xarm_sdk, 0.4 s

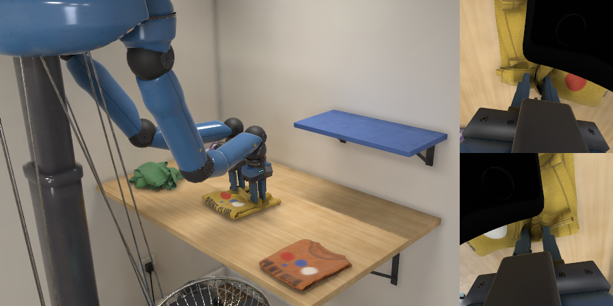R 541 -103 41, 4 0 -100, 99 -13 4, 24. L 557 19 42, 5 -1 -100, -99 13 -5, 24. Base. Camera -616 -1298 815, 61 71 -34, 75 -66 -4
right.set_servo_cartesian([540.5, -102.9, 41.1, 177.7, -0.1, 82.6])
right.set_gripper_position(215)
left.set_servo_cartesian([556.6, 19.2, 41.7, -177.2, -0.4, -97.4])
left.set_gripper_position(218)
base.move(0.0, 0.0, 0.0)

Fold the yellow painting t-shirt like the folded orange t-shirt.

right.set_servo_cartesian([543.4, -103.0, 41.4, 177.7, 0.0, 82.6])
left.set_servo_cartesian([559.6, 19.0, 42.2, -177.1, -0.5, -97.4])
